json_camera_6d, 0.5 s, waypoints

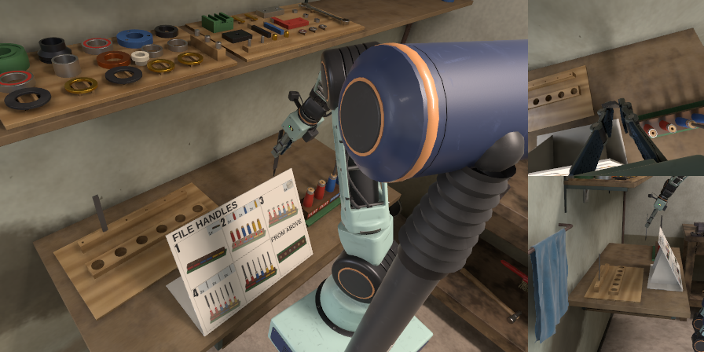R 49 -81 1129, -39 45 81, 72 -40 57, 15. Base. Camera 942, 9 -75 -65
{"arm": {"position": [0.049, -0.081, 1.129], "rotation": [-0.578, -0.799, 0.165, 0.719, -0.403, 0.567], "gripper": 0.015}, "base": [0.000, 0.000, 0.000]}

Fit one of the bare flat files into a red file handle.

{"arm": {"position": [0.187, -0.097, 1.141], "rotation": [-0.577, -0.799, 0.170, 0.722, -0.401, 0.563], "gripper": 0.000}, "base": [0.000, 0.000, 0.000]}
